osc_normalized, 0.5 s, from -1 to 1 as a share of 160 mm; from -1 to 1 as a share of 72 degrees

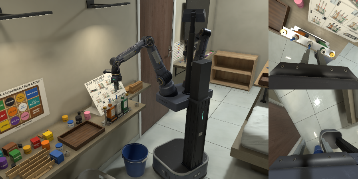R 402 -439 197, 0 0 -100, -100 -4 0, 55. L 157 614 237, 0 1 -100, 67 -74 -1, 25. Base. Camera -1306 1409 982, 76 -50 -41, -56 -83 -2

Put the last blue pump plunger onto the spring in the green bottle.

[-0.005, 0.000, 0.002, 0.000, 0.000, 0.000, 0.00, 0.549, -0.612, 0.018, -0.002, 0.001, -0.111, 0.54, 0.000, 0.000, 0.000]
